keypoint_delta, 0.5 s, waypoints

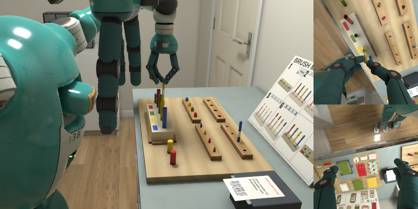R -44 120 336, 0 100 0, 4 0 100, 126, tips 0 -75 146, 12 74 147, -12 74 147. L 26 279 916, 0 100 0, 91 0 -42, 6, tips 0 10 145, 12 -9 145, -12 -18 146. Base. Camera 493, 1 37 93, 100 -1 0

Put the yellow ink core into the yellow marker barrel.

L497538504496499501504499497t500498499i500503499m500500501 B500500500
